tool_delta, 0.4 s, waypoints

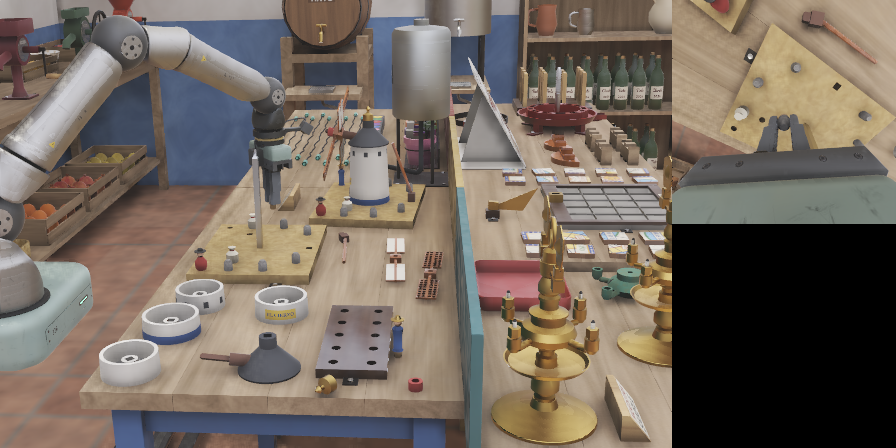R -152 536 1867, 0 100 0, 53 0 -85, 16. Base. Camera 647, -1 31 95, 100 3 0

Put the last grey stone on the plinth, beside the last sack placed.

R468450555500499486484 B500500500
